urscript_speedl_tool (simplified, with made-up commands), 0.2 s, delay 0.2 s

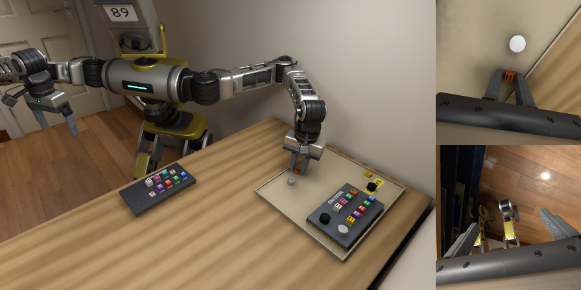R -497 425 663, 0 100 0, -95 0 32, 110. L 254 539 599, 0 100 0, -84 0 55, 24. Base. Camera 563, 0 59 80, 100 0 0

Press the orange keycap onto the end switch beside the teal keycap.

right: speedl(in_tool([0.000, 0.000, 0.000, 0.00, 0.00, 0.00]), a=5)
right: rq_move(0)
left: speedl(in_tool([0.000, 0.001, 0.006, 0.00, 0.00, 0.00]), a=5)
left: rq_move(220)
set_base([0.000, 0.000, 0.00])
